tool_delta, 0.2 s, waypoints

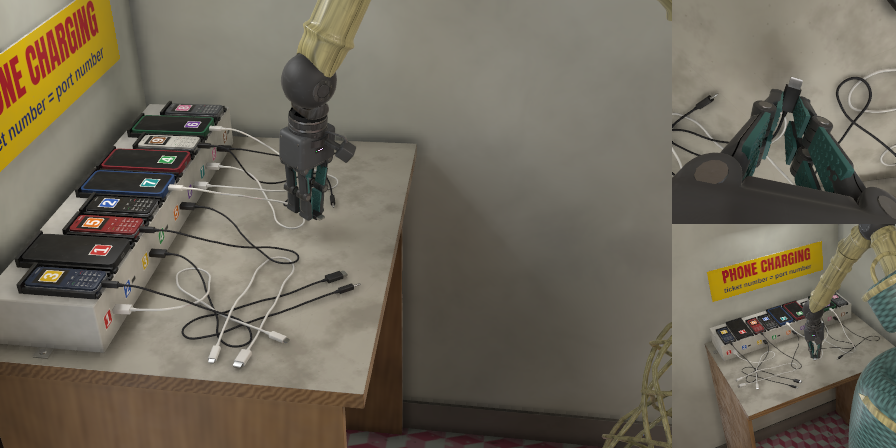R -82 739 1282, -8 99 8, -69 0 -72, 15. Base. Camera 802, -2 52 85, 100 4 0

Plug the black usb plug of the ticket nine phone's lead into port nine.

R481491487501500499485 B500500500
